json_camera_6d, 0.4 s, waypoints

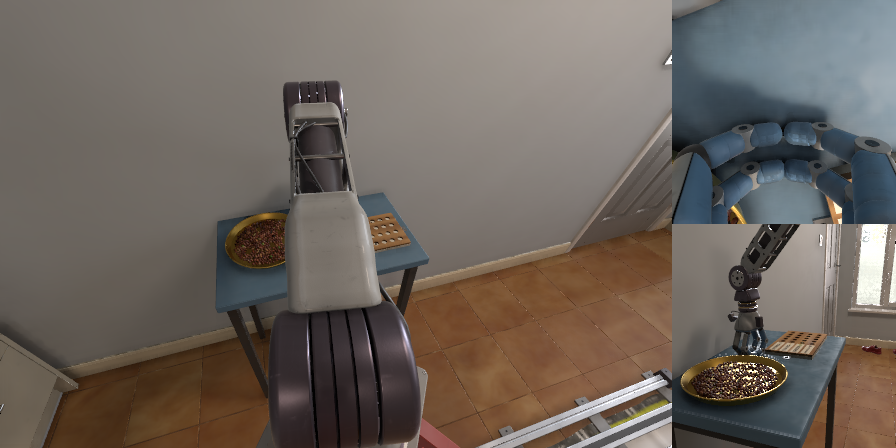R -68 0 1067, 1 78 63, 100 -1 0, 1, tips 18 -9 130, 18 8 130, -18 6 130, -18 -7 130. Head -69 42. Camera 707, 0 -75 -66
{"arm": {"position": [-0.068, 0.000, 1.067], "rotation": [-0.004, -0.628, 0.778, 1.000, -0.010, -0.003], "gripper": 0.001, "thumb": [0.018, -0.009, 0.130], "index": [0.018, 0.008, 0.130], "middle": [-0.018, 0.006, 0.130], "ring": [-0.018, -0.007, 0.130]}, "head": [-1.198, 0.727]}

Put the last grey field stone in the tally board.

{"arm": {"position": [-0.069, -0.005, 1.062], "rotation": [-0.004, -0.626, 0.780, 1.000, -0.010, -0.003], "gripper": 0.000, "thumb": [0.018, -0.007, 0.129], "index": [0.018, 0.005, 0.129], "middle": [-0.018, 0.003, 0.129], "ring": [-0.018, -0.005, 0.129]}, "head": [-1.197, 0.728]}
